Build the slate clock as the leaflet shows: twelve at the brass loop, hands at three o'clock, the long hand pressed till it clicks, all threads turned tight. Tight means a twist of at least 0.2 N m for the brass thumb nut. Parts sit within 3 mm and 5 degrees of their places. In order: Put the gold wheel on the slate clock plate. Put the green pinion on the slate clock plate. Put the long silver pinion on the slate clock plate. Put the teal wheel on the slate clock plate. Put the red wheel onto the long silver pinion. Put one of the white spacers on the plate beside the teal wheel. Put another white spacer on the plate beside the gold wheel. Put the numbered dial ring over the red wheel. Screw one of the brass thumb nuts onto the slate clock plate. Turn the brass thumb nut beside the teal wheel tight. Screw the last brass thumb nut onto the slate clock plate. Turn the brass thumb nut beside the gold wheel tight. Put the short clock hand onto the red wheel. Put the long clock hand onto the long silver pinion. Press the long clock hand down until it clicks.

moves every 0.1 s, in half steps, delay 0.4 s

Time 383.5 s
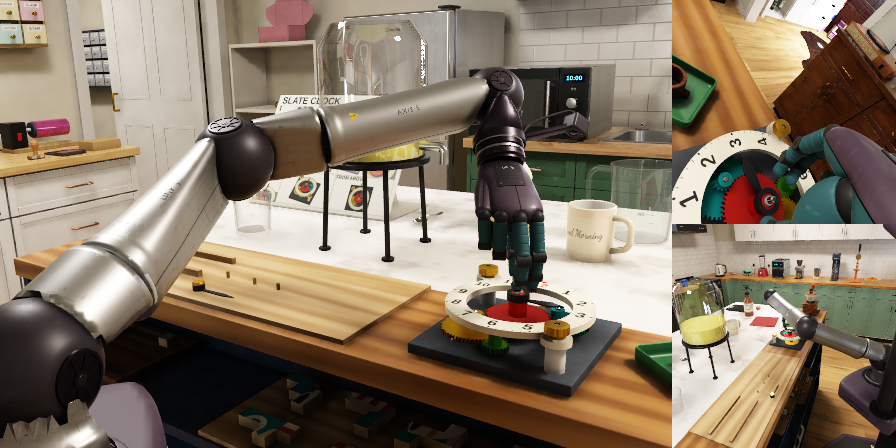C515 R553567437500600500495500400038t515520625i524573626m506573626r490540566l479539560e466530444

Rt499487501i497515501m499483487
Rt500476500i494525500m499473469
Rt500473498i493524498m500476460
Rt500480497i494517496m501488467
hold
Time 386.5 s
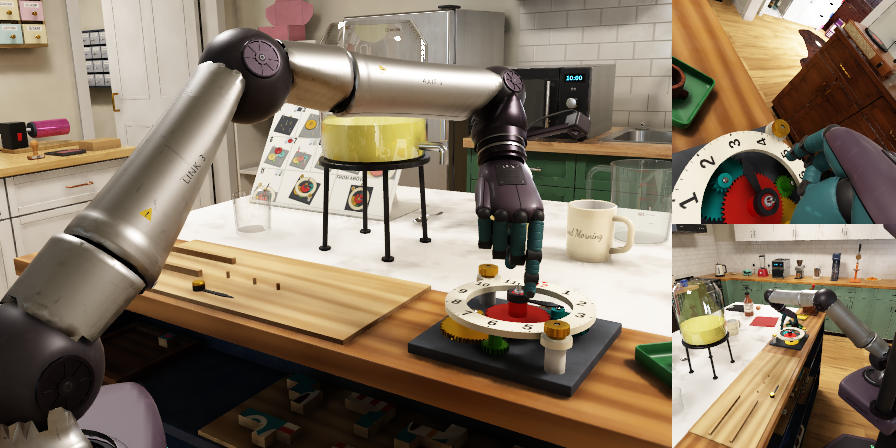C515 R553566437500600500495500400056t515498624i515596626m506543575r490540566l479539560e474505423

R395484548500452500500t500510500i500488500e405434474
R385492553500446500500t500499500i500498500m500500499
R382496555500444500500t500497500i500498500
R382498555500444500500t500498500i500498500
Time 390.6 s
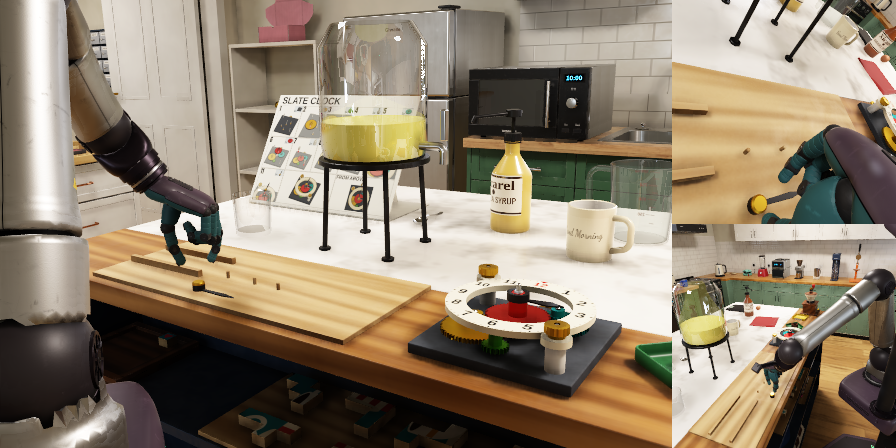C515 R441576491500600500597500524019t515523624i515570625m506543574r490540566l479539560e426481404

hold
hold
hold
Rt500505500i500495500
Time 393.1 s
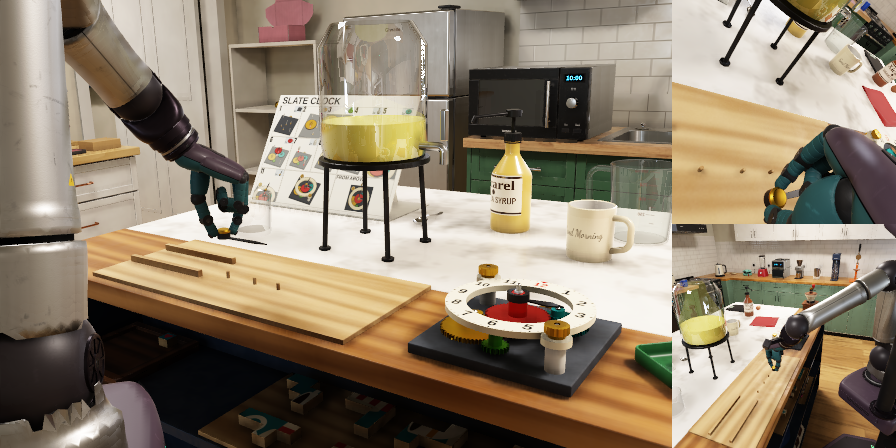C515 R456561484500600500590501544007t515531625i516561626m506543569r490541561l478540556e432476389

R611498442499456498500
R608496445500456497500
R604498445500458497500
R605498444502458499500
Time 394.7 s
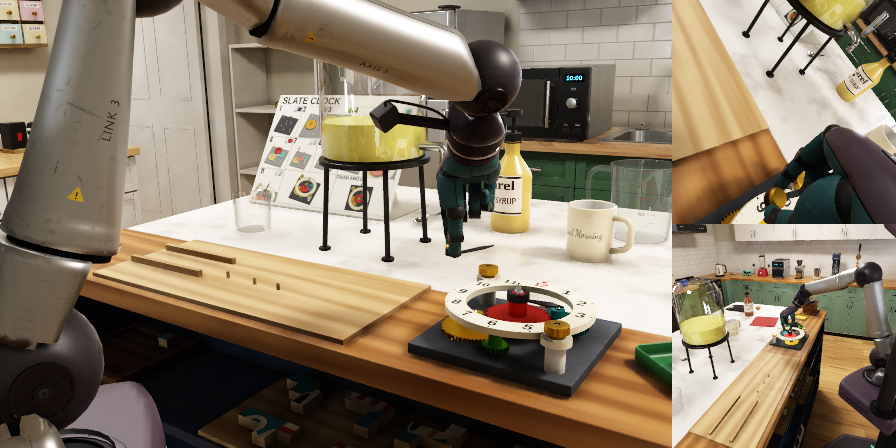C515 R537559445500600500502500600007t515531625i516561626m506543569r490541561l478540556e459479387

hold
hold
hold
hold
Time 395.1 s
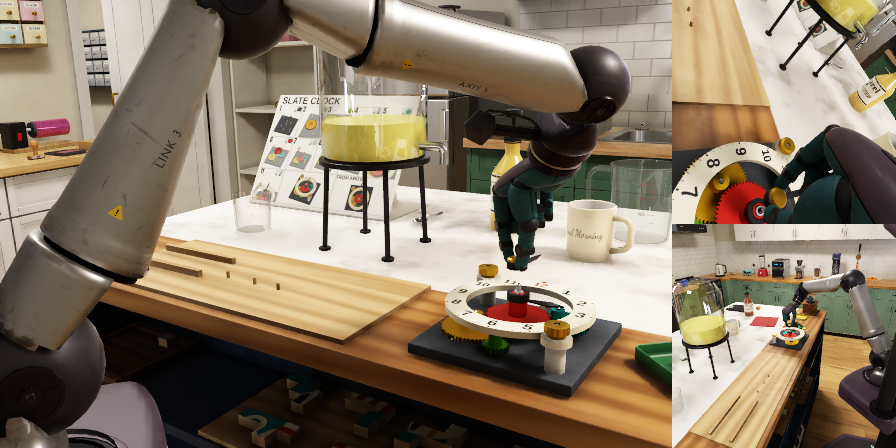C515 R552562438500600500480500598007t515531625i516561626m506543569r490541561l478540556e477488390

hold
R499498498500498500500
R496498498
hold
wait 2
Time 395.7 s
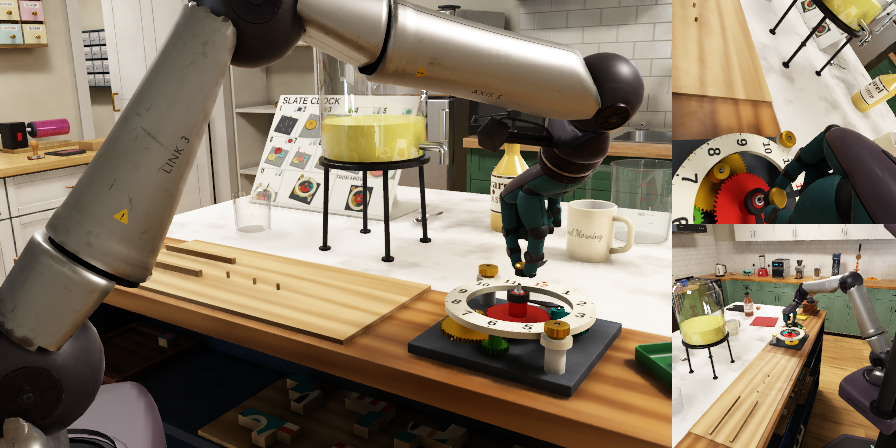C515 R554563437500600500479500598007t515531625i516561626m506543569r490541561l478540556e480490390

R496506498t501505499i500494498m500500499r500501499l501500499
R492512499
R492516499
R494518499
R496516498
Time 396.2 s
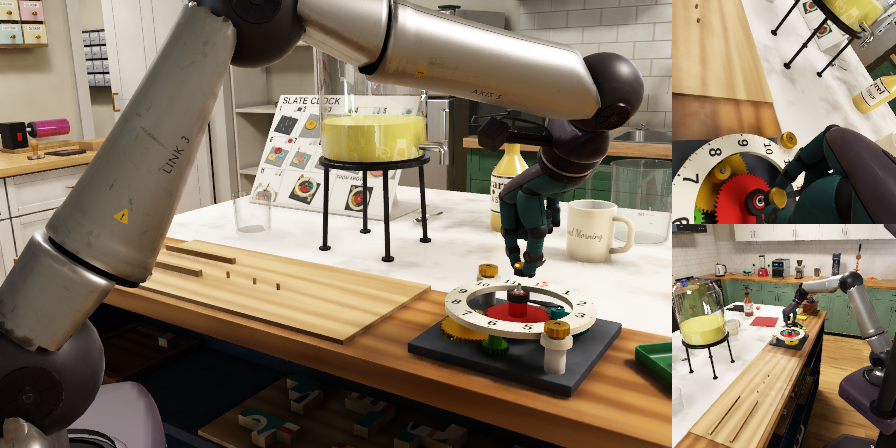C515 R553563437500600500478500597007t515531625i516561626m506543569r490541561l478540556e480490390

R498514497
R498508497
hold
hold
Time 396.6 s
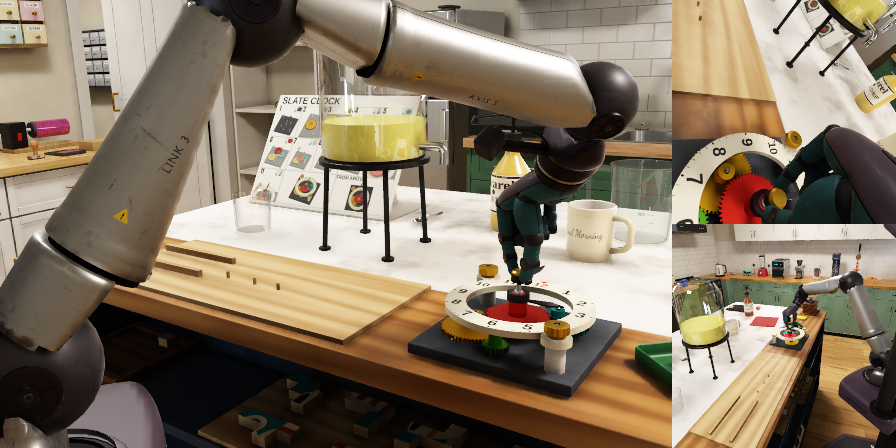C515 R553566437500600500478500597007t516530625i515561626m506544568r490541561l479540555e480490390

hold
R500500497
R499502498
hold
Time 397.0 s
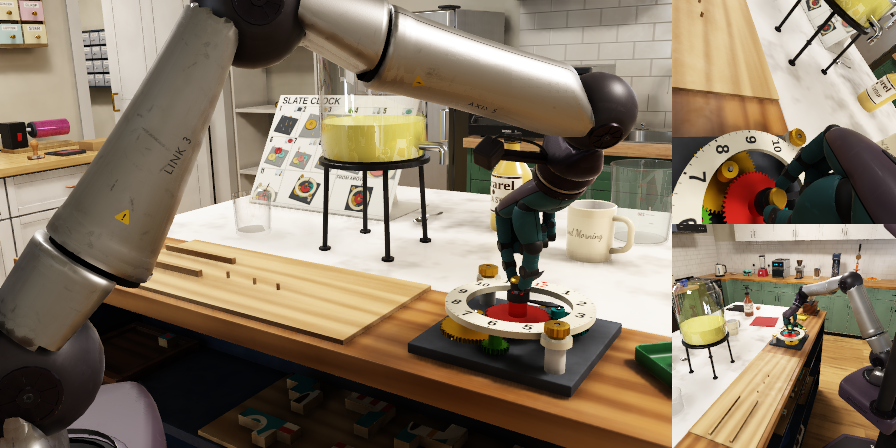C515 R552568437500600500478500597007t516530625i515561626m506544568r490541561l479540555e481490390

hold
hold
Rt500503499i500498499
Rt500501500i500500501
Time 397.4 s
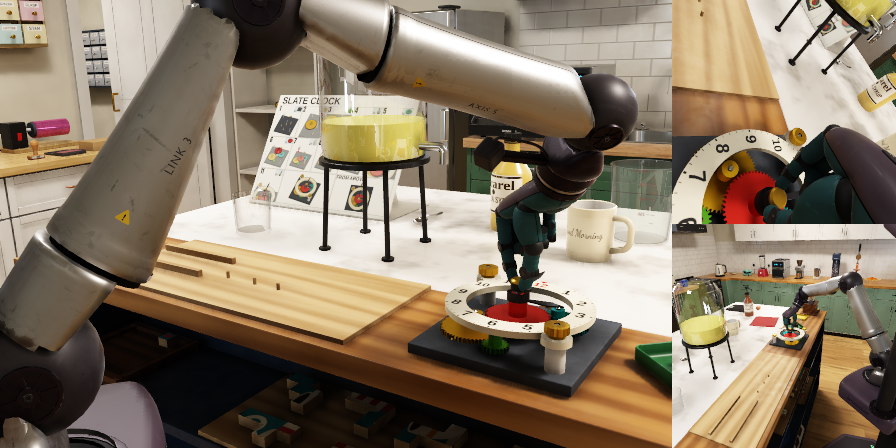C515 R552568437500600500478500597007t516530625i515561626m506544568r490541561l479540555e481491390

Rt500498500i500502500
Rt500496500i500504500
Rt500491500i500509499m500500502r500500501l500500501
Rt500494500r500499503l500499502
Rt500497500i500505500m500501503r500498503l500499504
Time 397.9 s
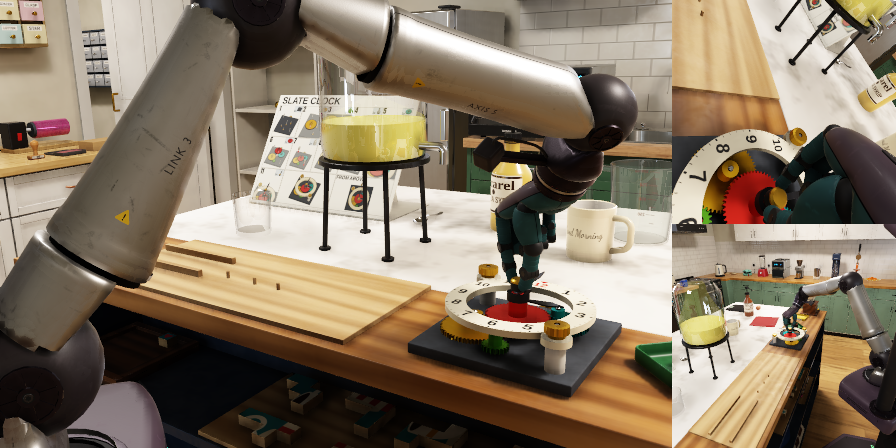C515 R552568437500600500478500597008t516530625i515562626m506544568r490541561l479540555e481491390

Rm500500502r500499503
R500494497m500500502r500500502
R499484496m500500502r500500502
R498476497m500500502l500500501
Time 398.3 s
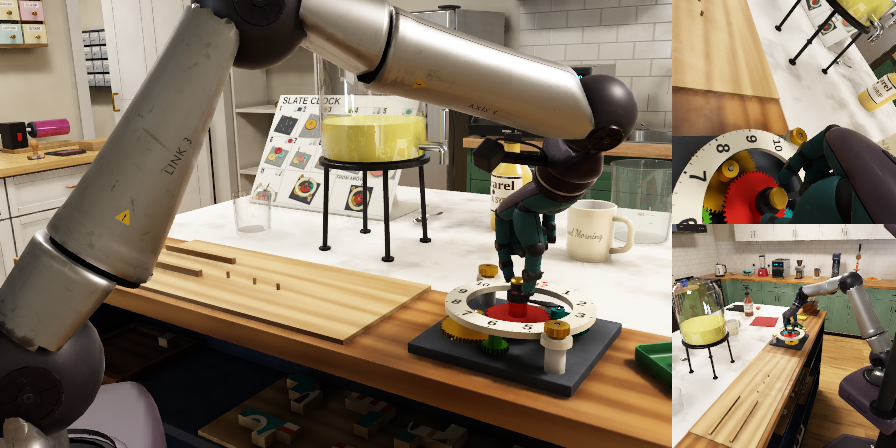C515 R552569437500600500478500597020t515522625i515570625m506543570r490541562l479539556e481491390

R498472497m500500502r500500501
R499476498
R499486498
hold
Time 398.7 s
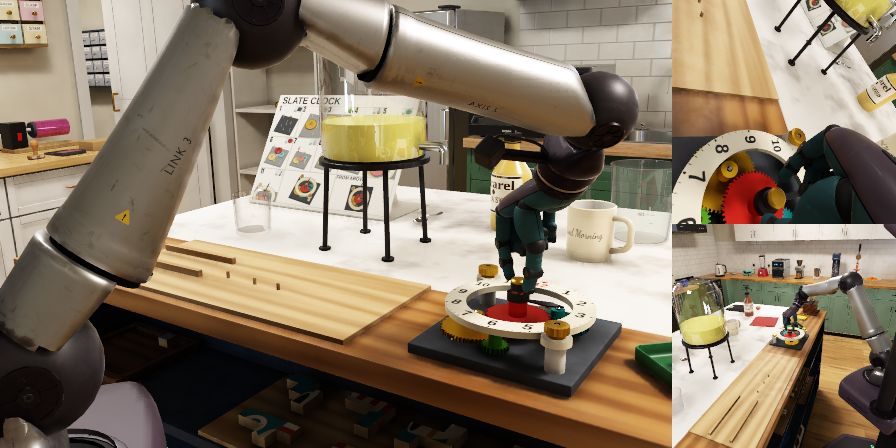C515 R553567437500600500478500597020t515523625i515571626m506544572r490540565l478539559e481491390

hold
R500498497500498500500
R502500496500494500500
R502510496
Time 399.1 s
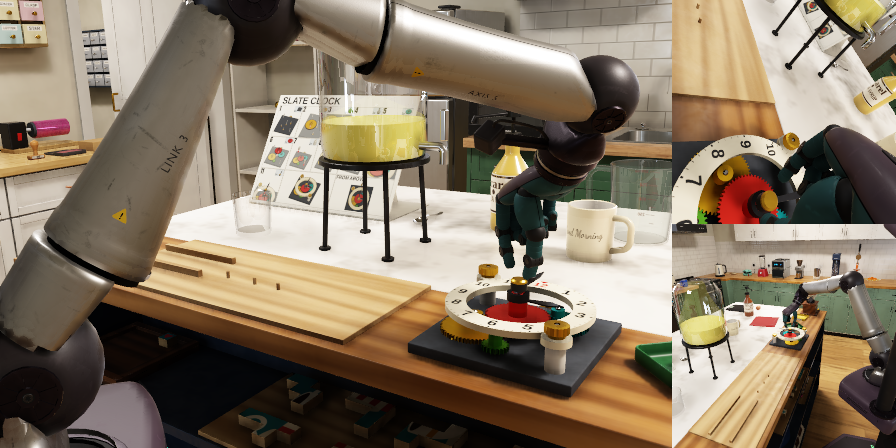C515 R552564437500600500478500597020t515523625i515571626m506543574r490540566l478539560e480490390

R500520497500496500500
R499524498
R499520498
hold
R499504498
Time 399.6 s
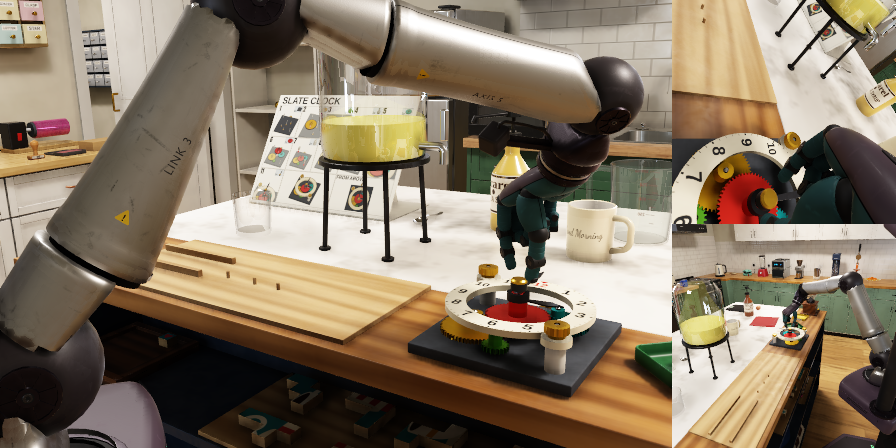C515 R553565437500600500475500597020t515523625i515571626m506543574r490540566l478539560e481491390

hold
hold
hold
Rt500506500i500494500
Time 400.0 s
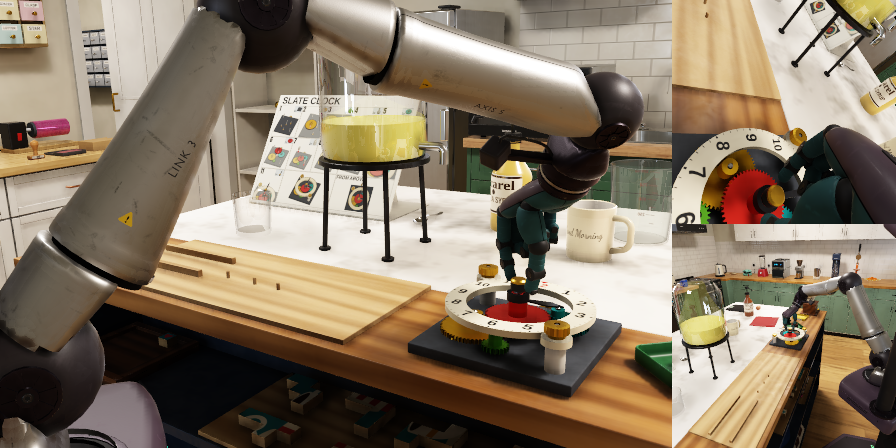C515 R553568437500600500475500597020t515523625i515571626m506543574r490540566l478539560e482491390

hold
Rt500506500i500494500
Rt500506500i500494500
Ri500494500
Rt499505500i500493500
Rt500504499i501495499
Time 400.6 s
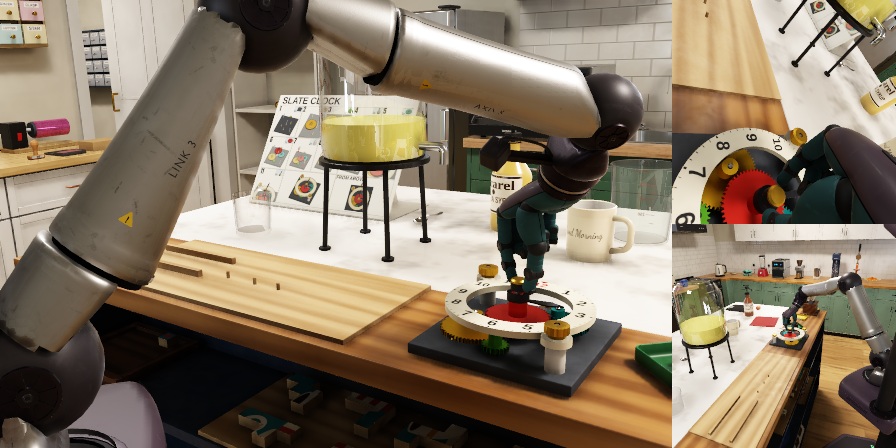C515 R553568437500600500475500597012t516528625i516566626m506543574r490540566l478539560e482491390

Ri501495498m500500498r500501498l501500498
Rm500500497r500500497
R499500496m500500497r500500497l501500497
Ri500496499m500500497r500501498l500501498
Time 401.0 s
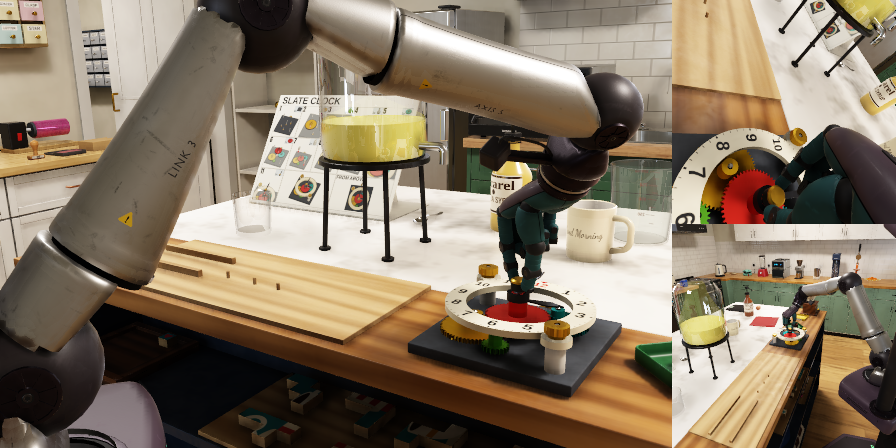C515 R553568437500600500475500597007t515531625i515562627m506544574r490540566l478539560e482491390

R498500497
hold
hold
R499500498500496500500
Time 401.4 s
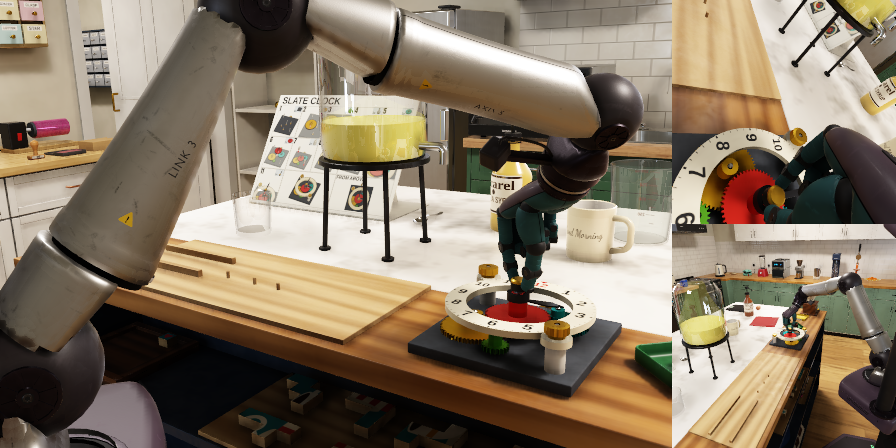C515 R553568437500600500475500597007t515531625i516562626m507544571r490540563l479539557e482491390

R499500498500494500500
R499500498500492500500
R499500498500492500500
hold
hold
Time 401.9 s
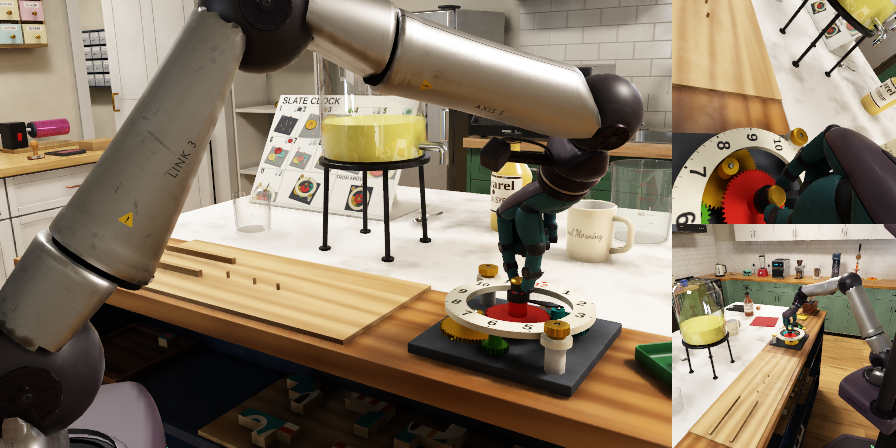C515 R553568437500600500474500596007t515531625i515562626m507544570r490541562l479540556e482491390

hold
Rt500503499i500497499r500500499
Rt500501500i500499500r500500499
Rt500499500i500501500r500500501
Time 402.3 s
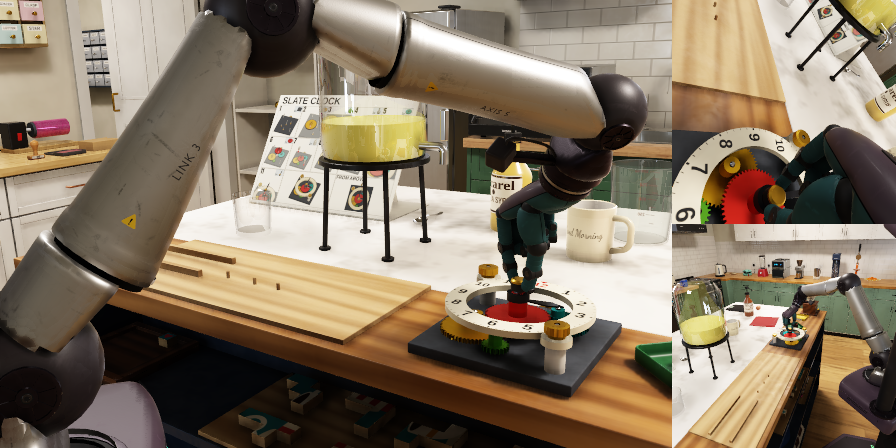C515 R553569437500600500470500595007t515531625i515562626m507544570r490541562l479540556e483492390

R498498497t500497500i500503500r500500501
Rt500495500i500505500
Rt500492500i500509500m500500502r500500501l500500501
Rt500495500i500506500r500500502l500500502
R499498498m500499503
Ri500500499m500500502r500500502
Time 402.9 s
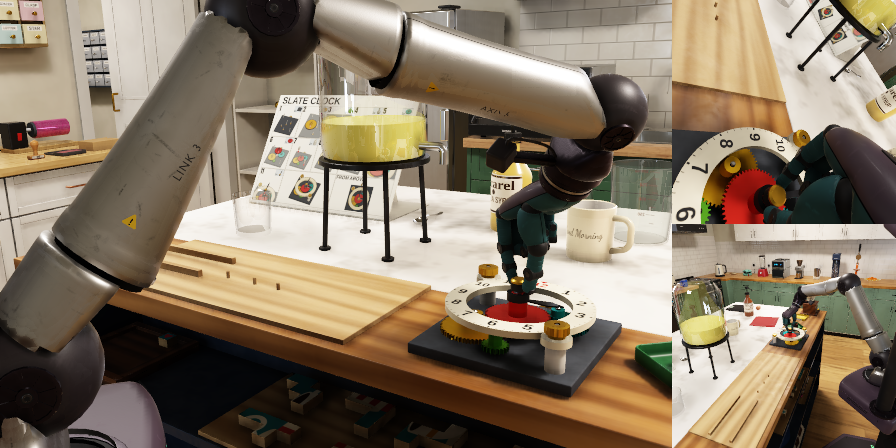C515 R553569437500600500470500595010t515529625i515564626m507544569r490541563l479540556e483492390

Rm500500502l500499501
Rr500499501
R499488498
R498478497l501500501
R498470497m500500501
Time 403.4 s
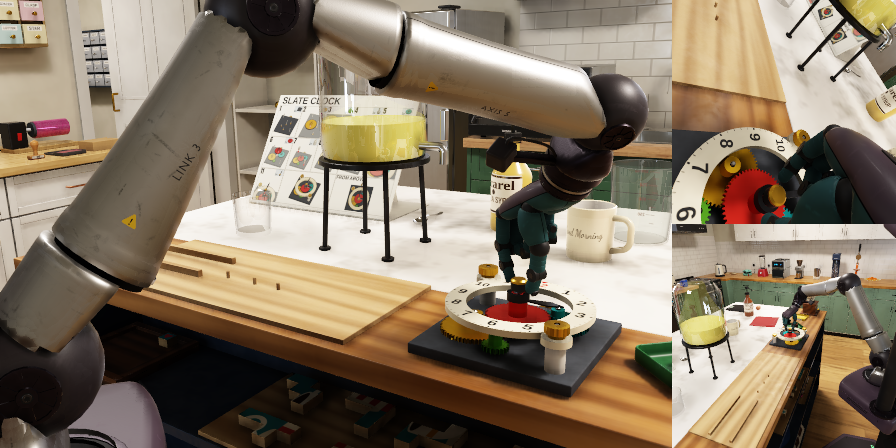C515 R553569437500600500470500595019t515523625i515571625m507543573r490541565l478540558e483492390

R498472497
R499482498
hold
hold
hold
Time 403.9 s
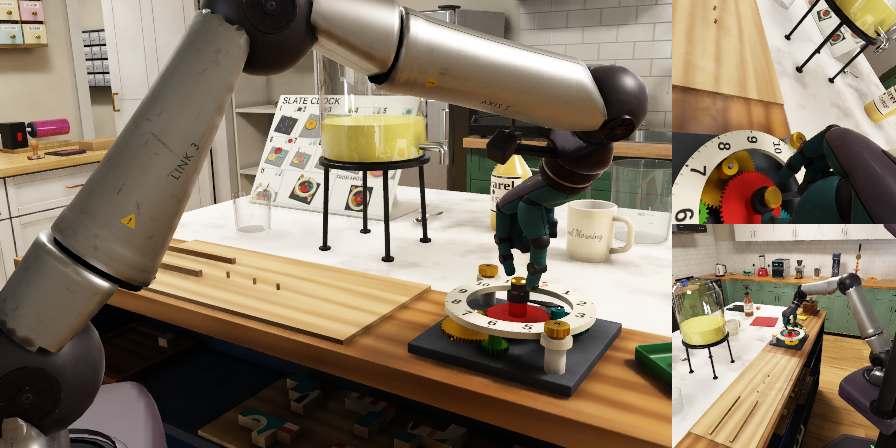C515 R553566437500600500470500595019t515523625i515571625m507543574r490540566l479539559e483492390

Rt500507499i500497500
hold
Rt500506500i500497501
Rt500503500i500496500
Rt500503500i500495500
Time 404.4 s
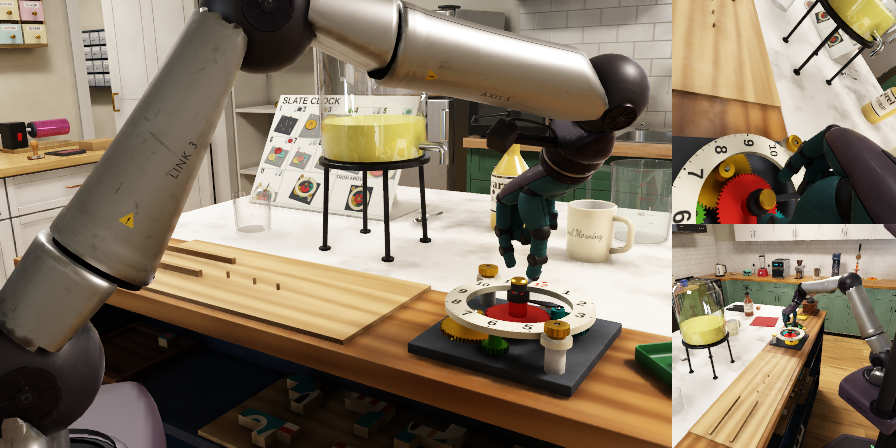C515 R553564437500600500470500595019t515523625i515571625m507543574r490540566l479539560e482492390

Rt500504500i500494500
Rt500504500
Rt500504500i500495500
Rt500504500i501494500
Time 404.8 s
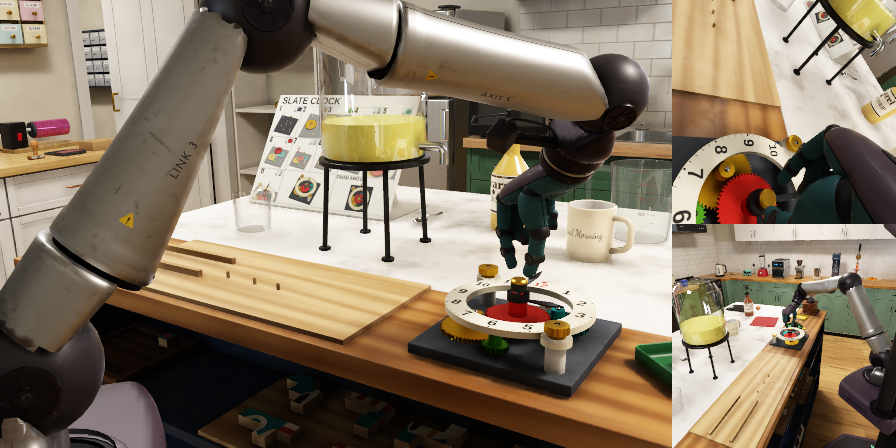C515 R553564437500600500470500595011t515530624i516567626m507543574r490540566l479539560e482492390

Rt500504500i501494500
Rt500504500i501494500
Rt499504500i500494500
Rt499504500i500495499
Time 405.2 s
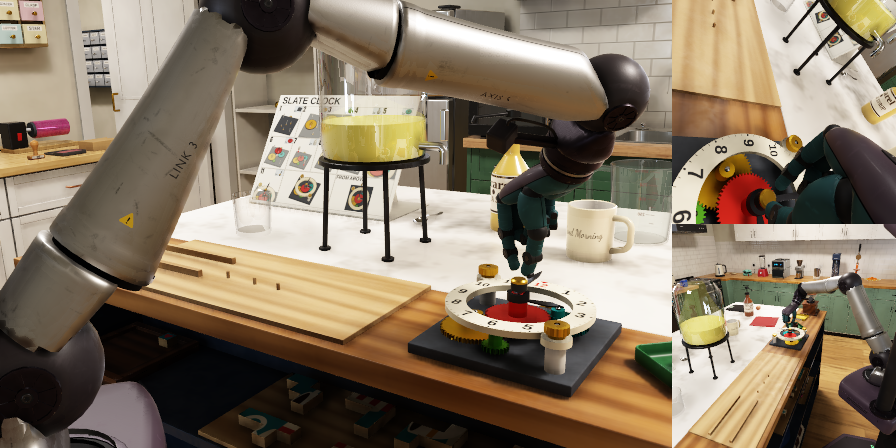C515 R553564437500600500470500595003t515534624i516561626m507543574r490540566l479539560e482492390

Rt500503500
Rt501508497i502491497m500500499l500500499
R498500501t501510496i502489496m500500497r500500497l500500497
R498502501t501504498i501494498
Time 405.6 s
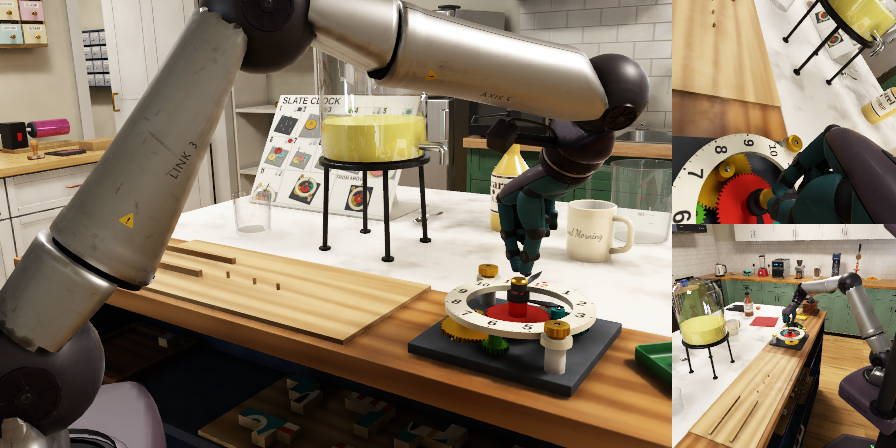C515 R553564437500600500470500595000t515539624i516554626m507543574r490540566l479539560e482492390

Rm500500497r500500497l500500497
Rm500500497r500501498
Rt500504499i500496499m500500497l500501498
Rr499501498
Ri501496499
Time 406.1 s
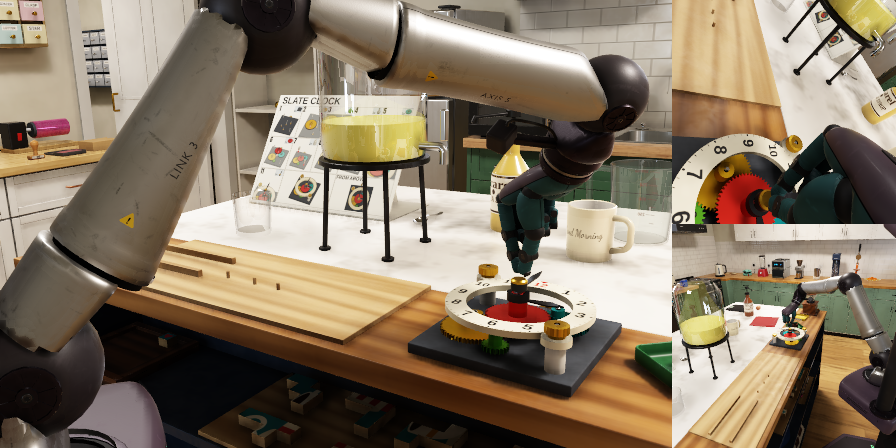C515 R553564437500600500470500595000t515540624i517551625m507543572r491540563l479539557e482492390

hold
R499504498
R499510498
R499516498
R499520498
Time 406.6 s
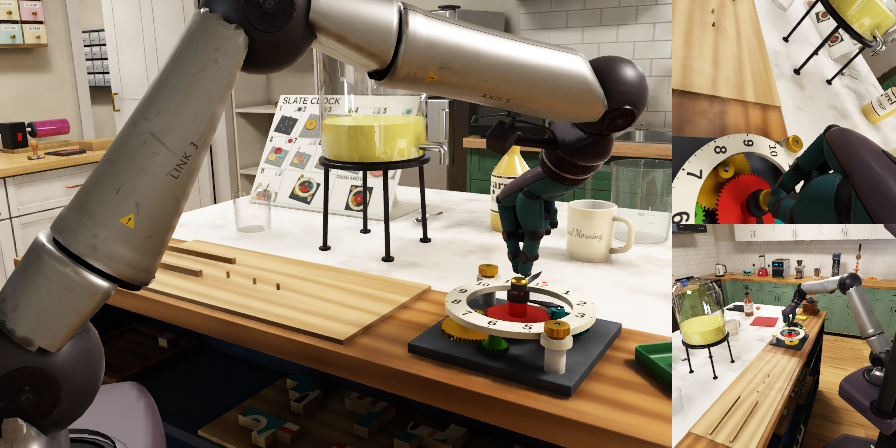C515 R553564437500600500470500595000t515540624i517551625m507543568r490541560l478540555e483492390

R498524497t501507497i501493497r500500501
R498528497t501508497m500500501l501500501
R498528497
Rt501509498r500500501
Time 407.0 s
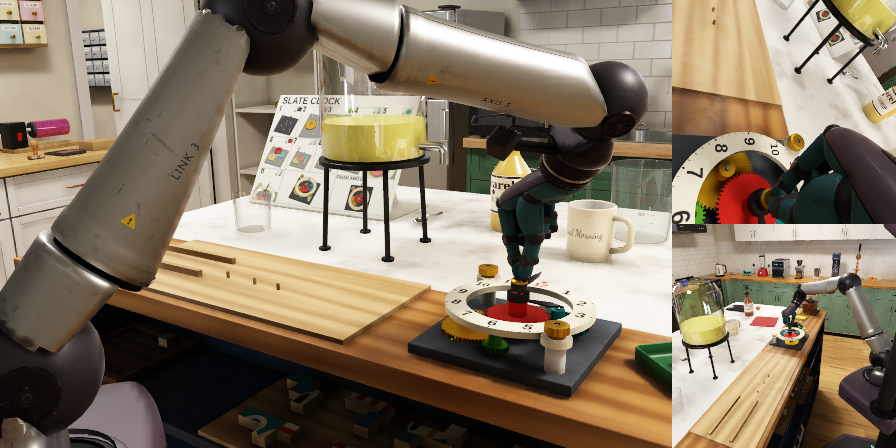C515 R553566437500600500470500595000t515539624i517551626m507543568r490541560l478540555e483492390

hold
hold
R499516496t502507498i501494498m500500501r500500501l500499501
R499506496t501498499i499503500m500500503r500500502l500500502
R499498496t501489500i499514501m500500504r500499503l500499503
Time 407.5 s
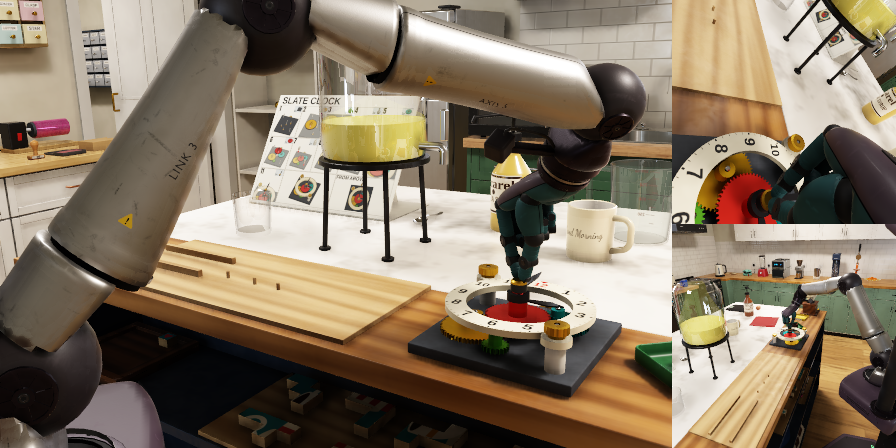C515 R553566438501600500470500595000t514539624i517551625m507543569r490541562l479540555e483492390

R499492496t501486500i498517500m499500504r500499503
R498490497t500485500i498518500r500500502
Rt500493500i499509499m500500501l500500501
R498496497t500498500i500502500
R499500496
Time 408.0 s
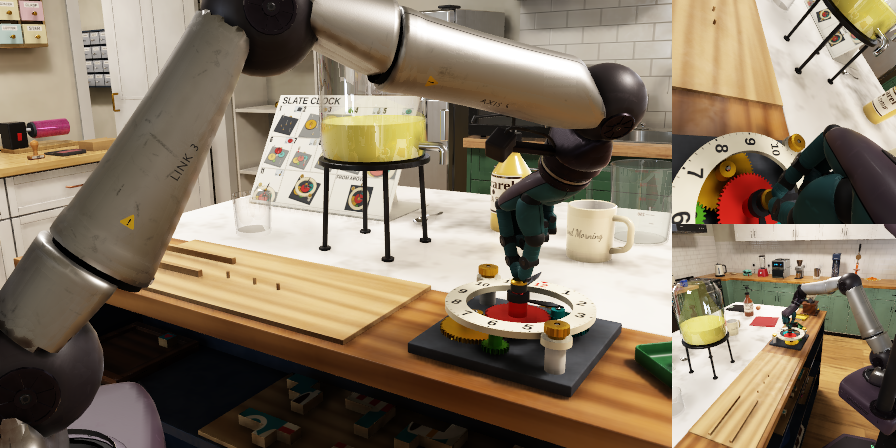C515 R553566437500600500470500595000t515537624i516554625m507543572r490541564l479540558e483492390

R499506496e502504506
R499512496e503504508
R498516497e503506508
R499516498
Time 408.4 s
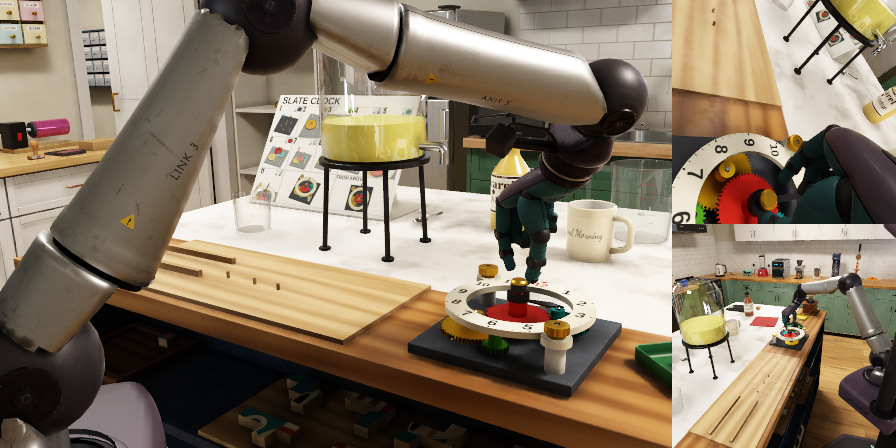C515 R553565437500600500470500595018t515524624i515570625m506543574r490540566l478539559e483492390

R499512498
R499508498
hold
hold
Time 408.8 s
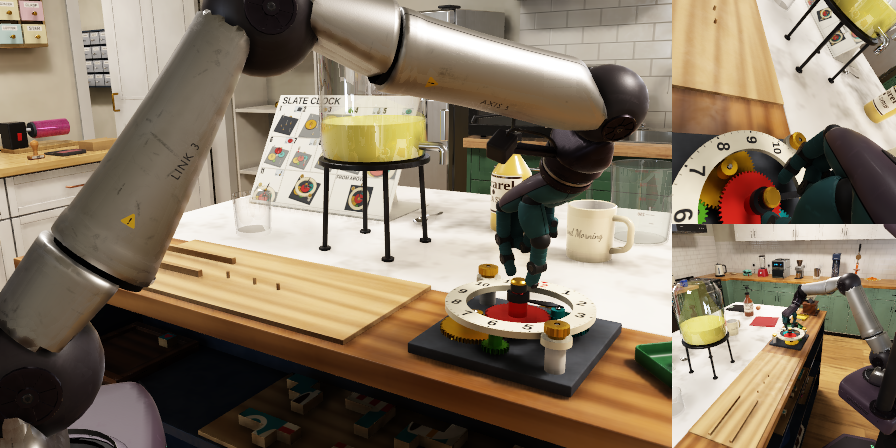C515 R553567437500600500470500595017t515524624i515569625m506543574r490540566l478539559e483492390

hold
Rt500505500i500495500
hold
Rt500505500i500495500
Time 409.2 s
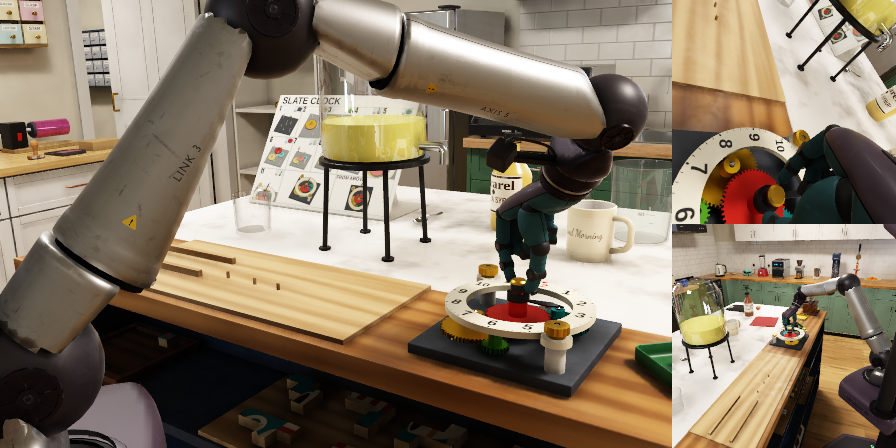C515 R553569437500600500470500595017t515524624i515569625m506543574r490540566l478539559e483493391

Rt500504500i500495500
Rt500504500i500495500
Rt500504500i501495500
Rt500502499i500496499m500500499
Rm500500498r500500498l501500498
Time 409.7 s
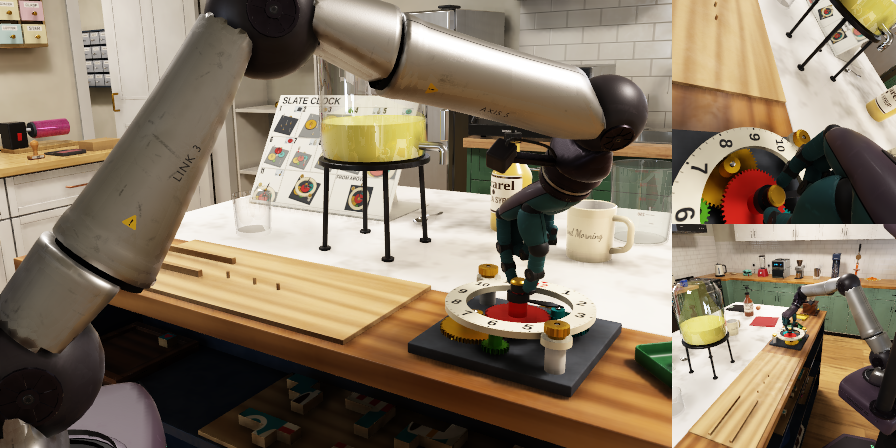C515 R553569437500600500470500595010t515529624i515565625m506543574r490540566l478539559e483493391

Rt500502499m500500497r500500497
R499498496m500500497l501500498
R499494496
hold
R498492497
Rm500500499r500501499l500501499
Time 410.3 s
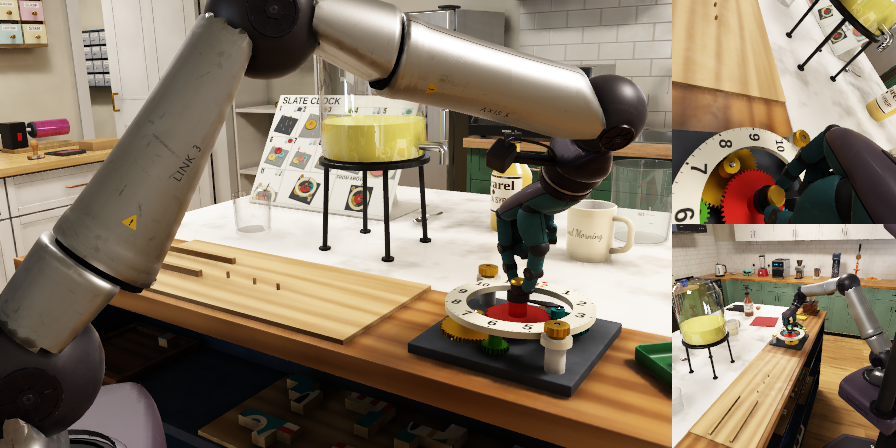C515 R553569437500600500470500595008t515530624i515562626m507544572r490540564l479539558e483493391

hold
hold
hold
Rt500501500i500498500
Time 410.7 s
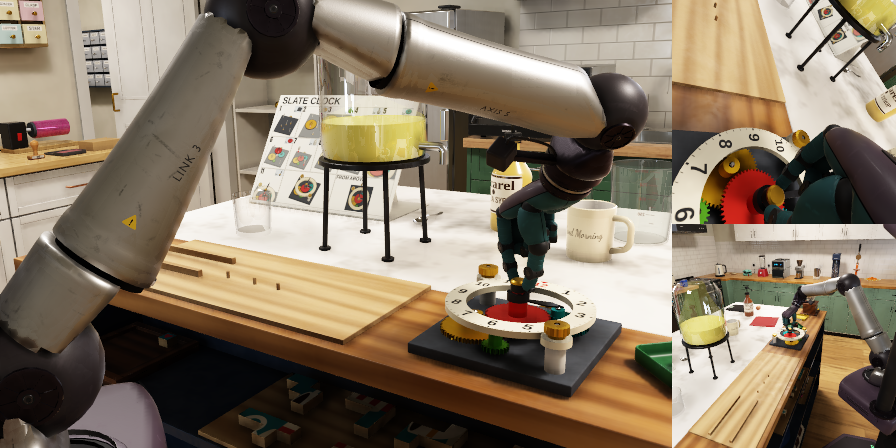C515 R553568437500600500470500595008t515530624i515562626m507544571r490540563l479539557e483493391

Rt501500500i500501500
Rt500498500i500502500
Rt500495500i500504500
Rt500489500i500511499m500500501r500500501l500500501
Rt500488500i500514499m500500502r500500502l500500502
Rt500491500
Ri500505500m500500503r500500502
Rl500499501
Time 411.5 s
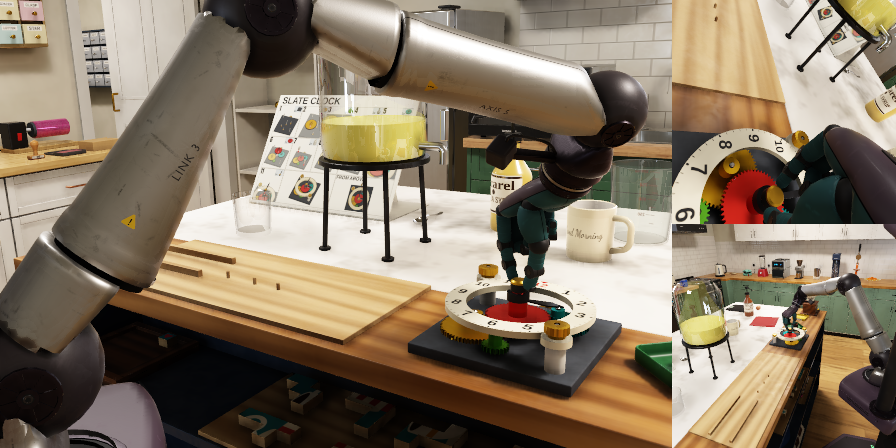C515 R553568437500600500470500595013t515527624i515566626m507544570r490541562l479540556e483492391

Rt500499500r500499501
R499494498r500499501
R499482498l501500501
R498462497
R494436495502504499500
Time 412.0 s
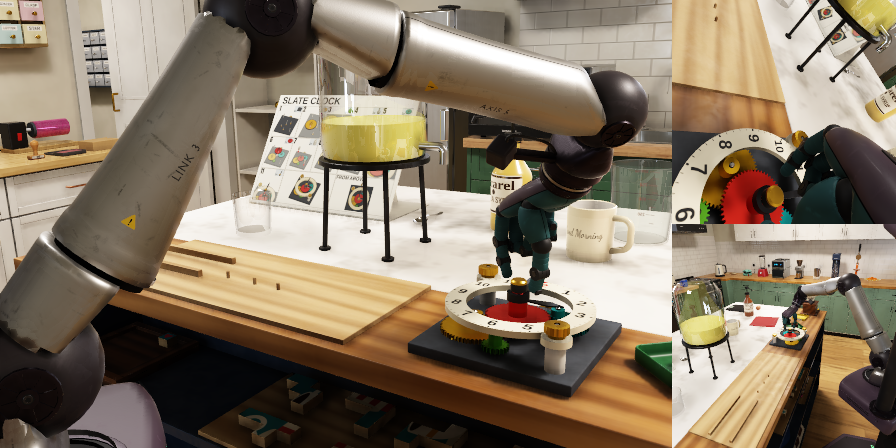C515 R553568437500600500470500595030t515516624i515578625m507544574r490541565l478540559e483493391

R482420488502512499500
R465412478500524500500
R449418470500534500500
R441430466500542500500
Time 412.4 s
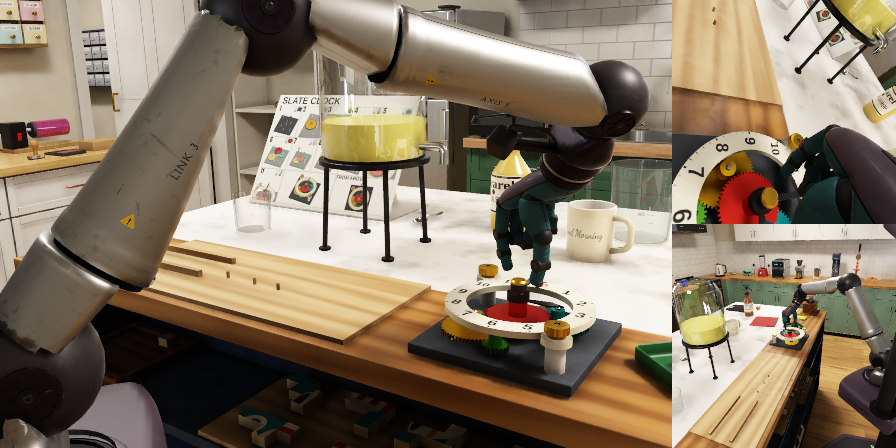C515 R553564437500600500470500595030t515516624i515578625m507544574r490540566l479539559e482492390

R437440464500544500500
R437446464500544500500
R437448464500544500500
R438448465500544500500
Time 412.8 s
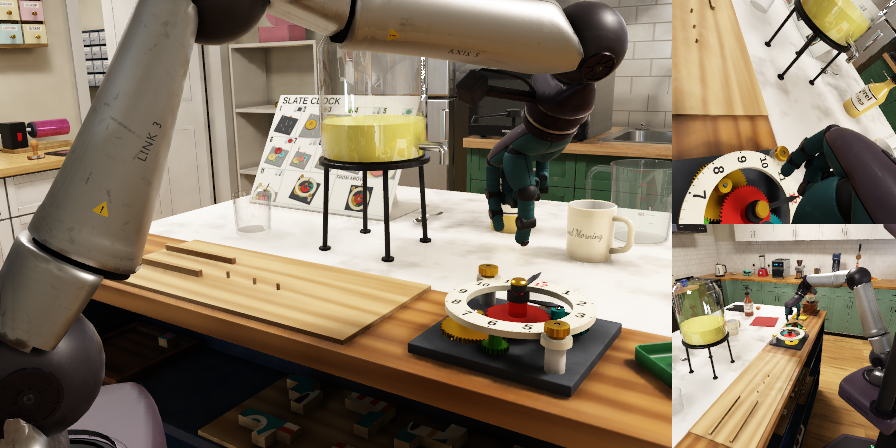C515 R547550434500600500484500599030t515516624i515578625m507544574r490540566l479539560e473485387

R441450466500542500500
R446454470501538502500
R455464475500530500500
R467474482500522500500
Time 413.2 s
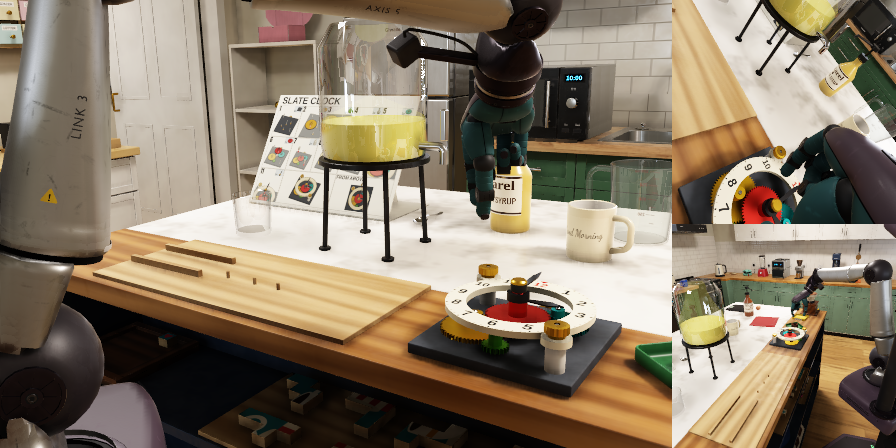C515 R537541428500600500511500599030t515516624i515578625m507544574r490540566l479539560e455477380

R479484488500514500500
hold
R497496495
hold
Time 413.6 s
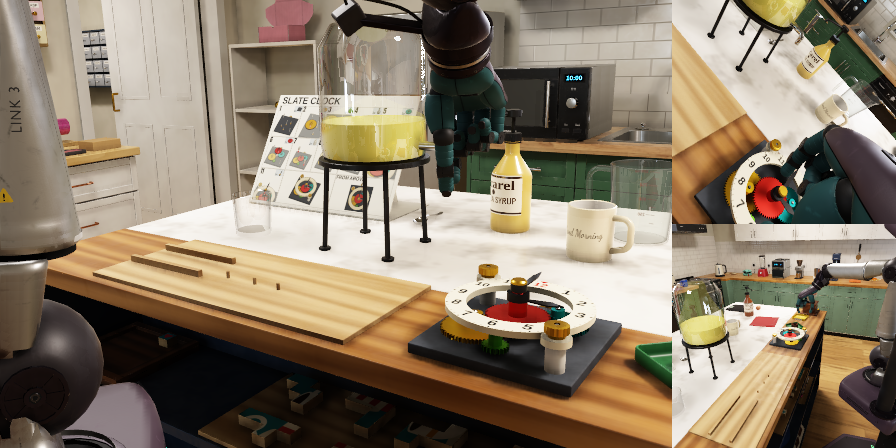C515 R528534423500600500532500595030t515516624i515578625m507544574r490540566l479539560e439474373

hold
hold
hold
hold
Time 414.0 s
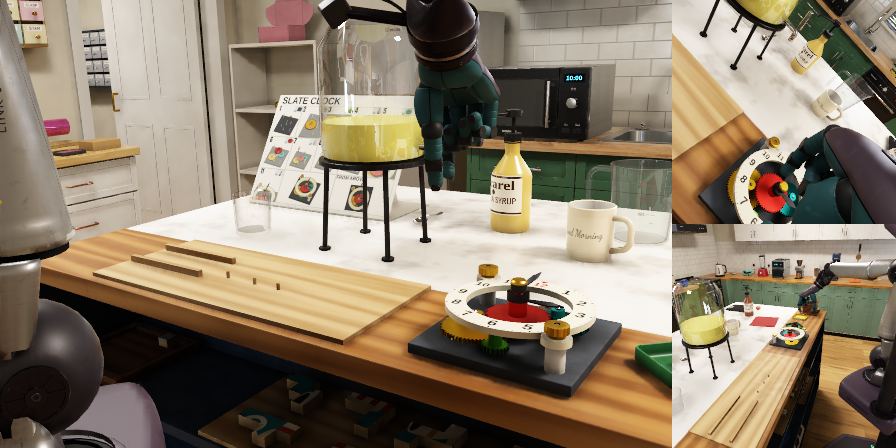C515 R526532422500600500536500593030t515516624i515578625m507544574r490540566l479539560e435474371

hold
hold
hold
hold
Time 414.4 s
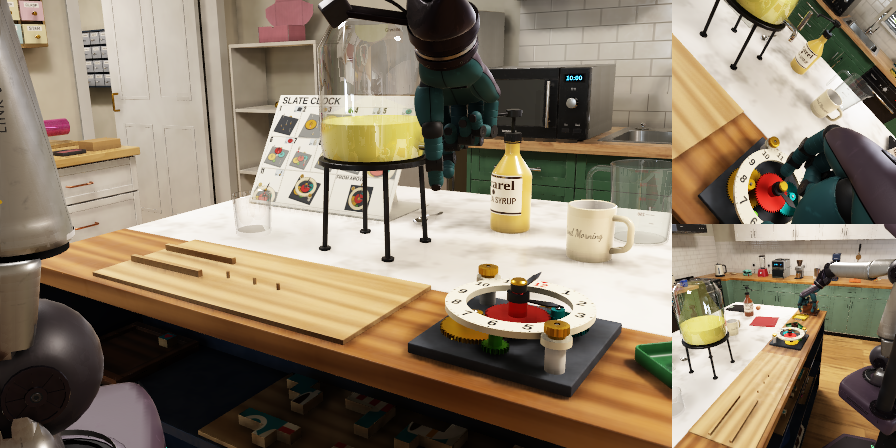C515 R527532422500600500536500593030t515516624i515578625m507544574r490540566l479539560e435474371

hold
hold
hold
hold
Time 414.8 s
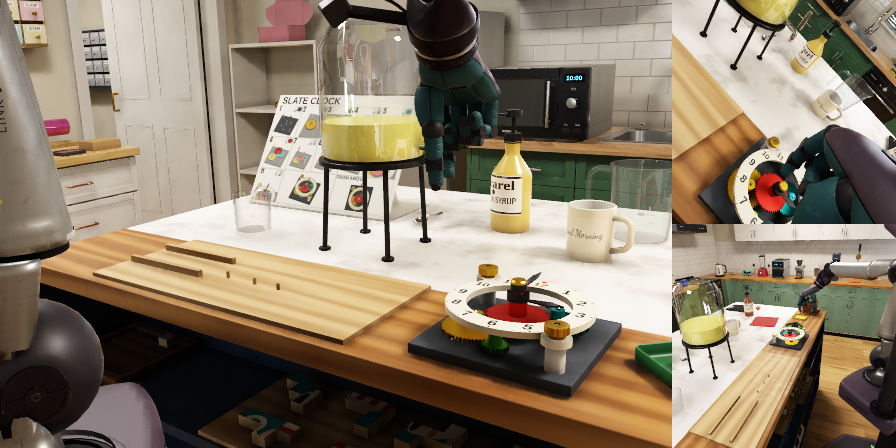C515 R527532422500600500536500593030t515516624i515578625m507544574r490540566l479539560e435474371

done
